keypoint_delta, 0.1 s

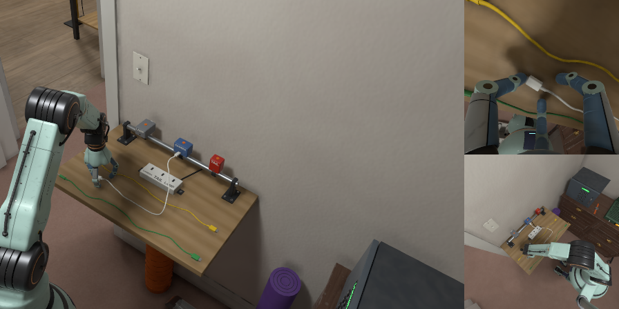R -305 1131 1026, 6 100 -5, 85 -7 -52, 55, tips 0 -36 147, 30 18 146, -30 17 146. Base. Camera 1150, 11 67 73, 99 -16 0

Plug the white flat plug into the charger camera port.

R500500500510500494490501506t500500500i492495502m508495502
